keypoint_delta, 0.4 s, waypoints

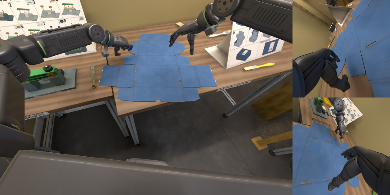R 149 315 449, 0 100 -1, -81 0 58, 81, tips 13 -10 103, 18 89 104, 3 90 105, -11 90 102, -24 88 86. L -118 419 555, 2 95 30, -90 15 -42, 28, tips 13 -11 90, 13 -68 91, 5 -37 62, -8 -34 55, -18 -33 50. Base. Head 6 57. Camera 466, 0 84 54, 100 0 0

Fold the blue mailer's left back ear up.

R479585518494501506505500498t500506501i500497501m500498500r500496500l500497501 L499500500t500500500i500500500m500500500l500500500 B500500500
